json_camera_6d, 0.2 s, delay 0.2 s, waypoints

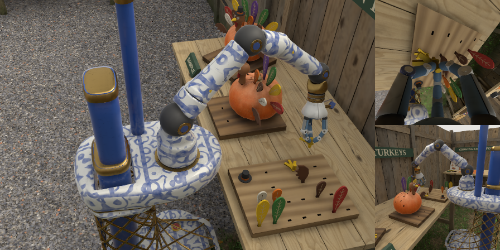R 464 50 1503, 1 93 37, 1 37 -93, 8, tips 0 -12 145, 10 6 146, -11 6 145. Base. Camera 1230, 0 -73 -68
{"arm": {"position": [0.464, 0.050, 1.503], "rotation": [1.000, -0.017, 0.004, 0.010, 0.367, -0.930], "gripper": 0.008, "thumb": [0.000, -0.012, 0.145], "index": [0.010, 0.006, 0.146], "middle": [-0.011, 0.006, 0.145]}, "base": [0.000, 0.000, 0.000]}

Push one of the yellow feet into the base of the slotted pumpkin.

{"arm": {"position": [0.386, -0.012, 1.510], "rotation": [0.962, -0.194, 0.190, 0.254, 0.398, -0.881], "gripper": 0.012, "thumb": [0.000, 0.010, 0.132], "index": [-0.015, -0.009, 0.126], "middle": [0.015, -0.009, 0.127]}, "base": [0.000, 0.000, 0.000]}
